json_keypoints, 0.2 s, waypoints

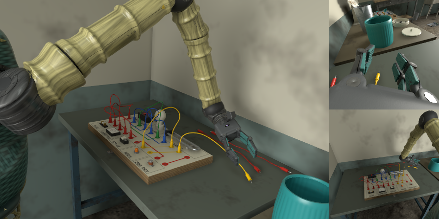R 568 -674 108, -56 -71 -42, -61 70 -38, 59. Base. Camera -362 -818 566, 85 42 -33, 46 -89 5
{"arm": {"points": [635.6, -588.6, 158.3, 592.2, -701.7, 122.8, 544.5, -646.7, 92.9]}, "base": [0.0, 0.0, 0.000]}

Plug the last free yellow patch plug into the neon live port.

{"arm": {"points": [632.0, -596.8, 123.0, 595.9, -714.5, 95.0, 543.8, -664.7, 63.4]}, "base": [0.1, 0.0, 0.001]}
